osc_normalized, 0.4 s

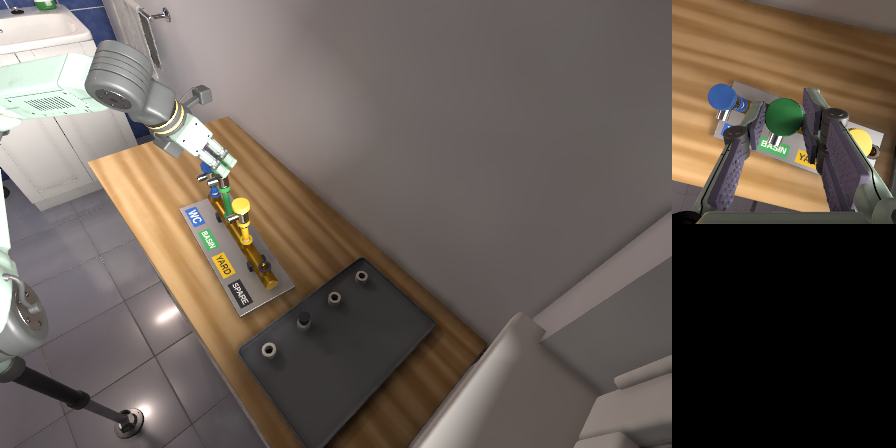R 637 130 240, 48 15 -87, 30 -95 0, 34. Base. Camera 460 -422 688, 46 47 -75, 78 -62 10

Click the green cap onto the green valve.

[0.000, 0.000, -0.064, 0.000, 0.000, 0.000, 1.00, 0.000, 0.000, 0.000]
